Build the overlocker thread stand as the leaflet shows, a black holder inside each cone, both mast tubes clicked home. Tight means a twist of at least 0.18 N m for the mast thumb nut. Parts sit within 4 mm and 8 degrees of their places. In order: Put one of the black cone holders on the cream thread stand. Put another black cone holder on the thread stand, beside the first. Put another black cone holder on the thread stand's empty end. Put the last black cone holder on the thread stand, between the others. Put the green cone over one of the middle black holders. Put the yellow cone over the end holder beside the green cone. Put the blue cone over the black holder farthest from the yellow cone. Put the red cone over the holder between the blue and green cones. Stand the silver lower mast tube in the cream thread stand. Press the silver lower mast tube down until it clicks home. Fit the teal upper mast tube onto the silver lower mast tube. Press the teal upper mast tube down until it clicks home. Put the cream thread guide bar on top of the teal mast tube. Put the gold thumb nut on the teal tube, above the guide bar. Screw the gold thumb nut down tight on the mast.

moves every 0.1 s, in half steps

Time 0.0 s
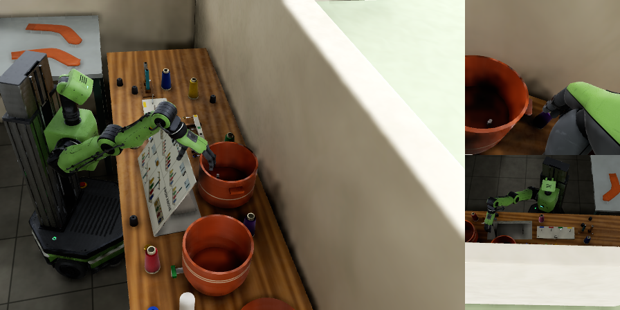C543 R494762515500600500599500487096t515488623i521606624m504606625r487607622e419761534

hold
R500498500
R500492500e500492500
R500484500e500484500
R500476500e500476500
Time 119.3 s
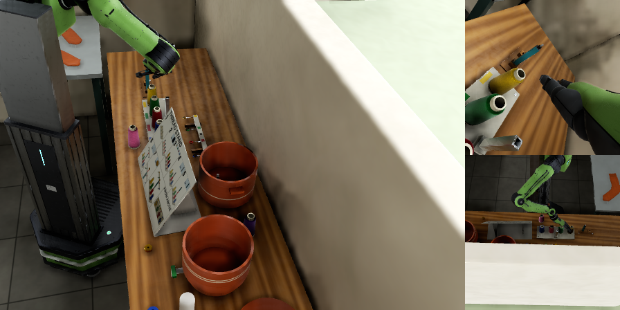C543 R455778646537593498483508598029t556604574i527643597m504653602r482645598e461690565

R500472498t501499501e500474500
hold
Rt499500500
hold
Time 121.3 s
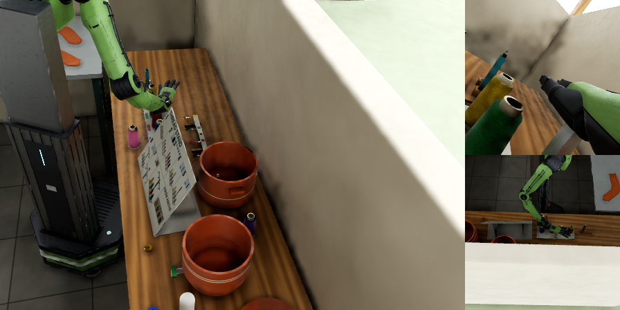C543 R454805654508587549513450585030t556603574i527643597m504653602r482645598e427723566

hold
hold
R500510500500502500500
R500518500500504500500
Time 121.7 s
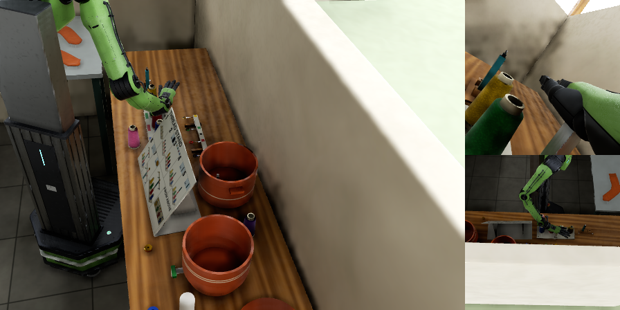C543 R454806654508586550514450585030t556603574i527643597m504653602r482645598e426724566

R500518502500504500500
R500512502
R500510500498502500500
R500506500
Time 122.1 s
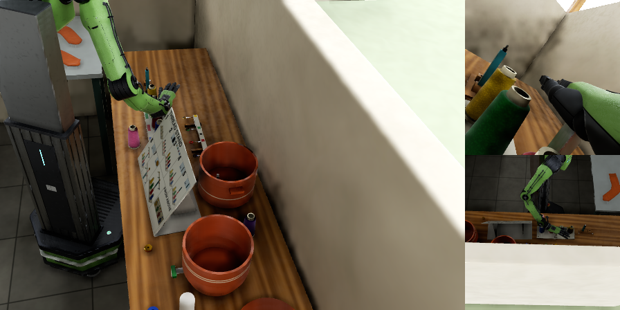C543 R454809654509587549516450585030t556603574i527643597m504653602r482645598e425726568

hold
R502504498500500500500
hold
hold
R500508500
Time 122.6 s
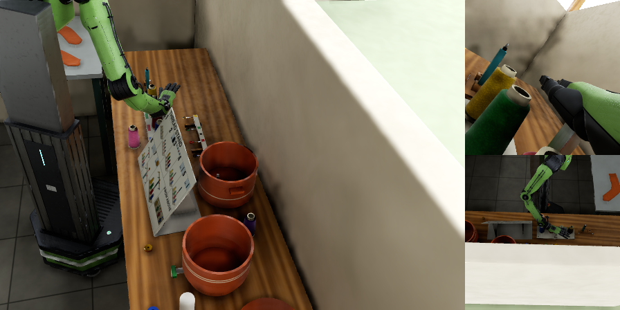C543 R454809654510587549516450585030t556603574i527643597m504653602r482645598e425726568

R500512500500502500500
R502516498
R501518496500502500500
R503522493
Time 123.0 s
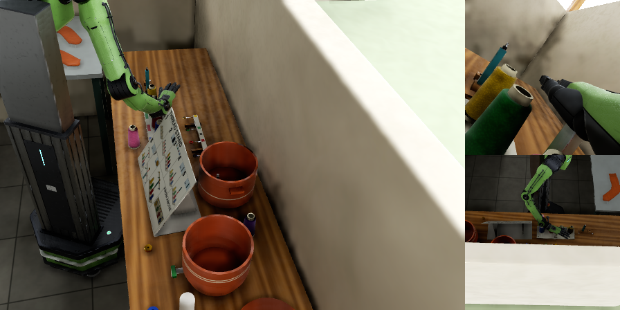C543 R454810655510586549517450585030t556603574i527643597m504653602r482645598e424727570

R502524491500504502500
hold
R503524493
hold
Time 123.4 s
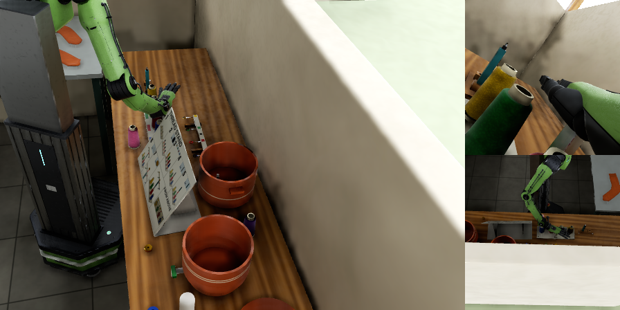C543 R454810655511586549517450585030t556603574i527643597m504653602r482645598e424727570

hold
R502502491498498500500
R500476492498492500500
R500446498504486501500
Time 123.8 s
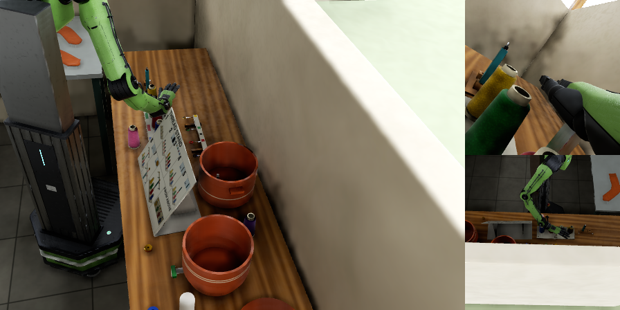C543 R454808654509587548515452586030t556603574i527643597m504653602r482645598e426725567

R496424501504480501500
R491408496502472500500
R491404496502466500500
R496422499502466500500
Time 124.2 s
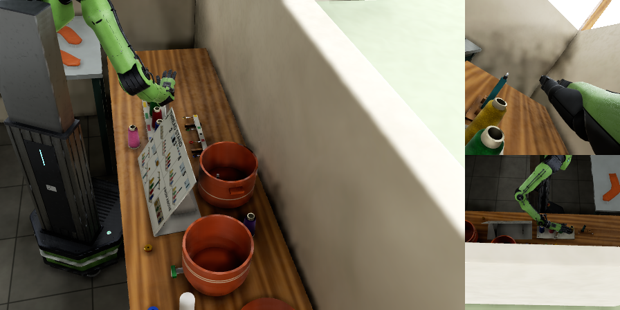C543 R453789654500587550498450587030t556603574i527643597m504653602r482645598e440710560

R498444500500472500500
R495454497500474502500
R491458496500476502500
R491474498500484500500
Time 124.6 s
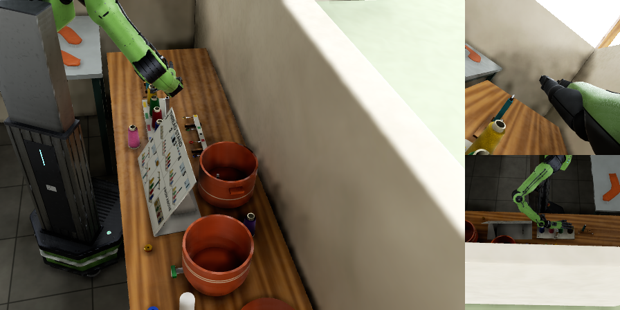C543 R451778653489587549481450584030t556603574i527643597m504653602r482645598e452698561

hold
hold
hold
Rt503499501i499499502m500499501
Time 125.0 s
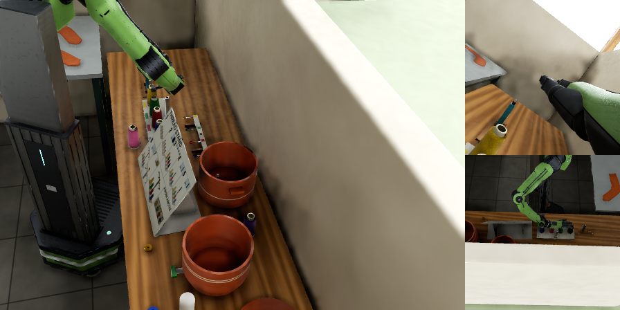C543 R451777653488587548478450584030t556603574i527643597m504653602r482645598e453696561

Rt518481511i496491510m500477517r501492508
Rt521453530i492477520m499430522r502453523
Rt499426543i491468522m501401488r506410505
Rt456412538i493473515m502424457r507413464
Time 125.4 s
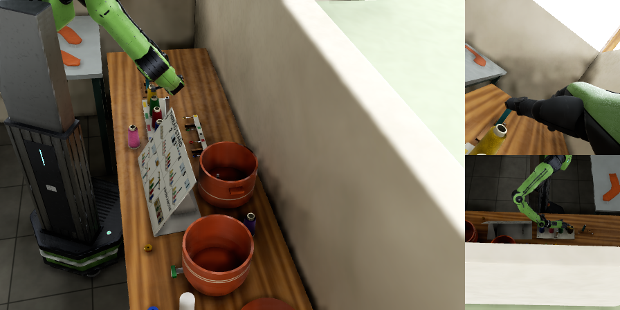C543 R451777653488587549478450584029t570544613i517615620m504560610r487568614e453697561

Rt442430519m502466454r505450449
Rt461460502m501493477
Rt484483497r500498490
Rt492494498r500500495
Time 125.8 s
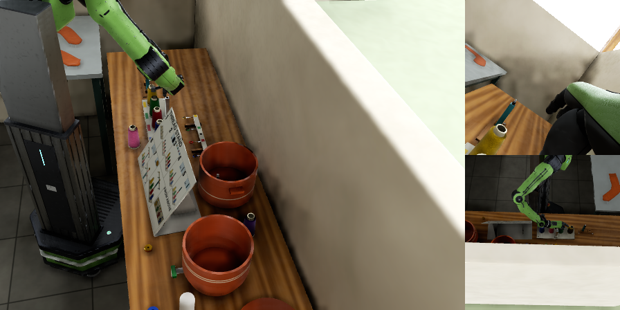C543 R451777653488587549478450584071t520489623i515606623m506544575r490540569e453697561

Rt494498499m500500499
hold
hold
hold
B500500507
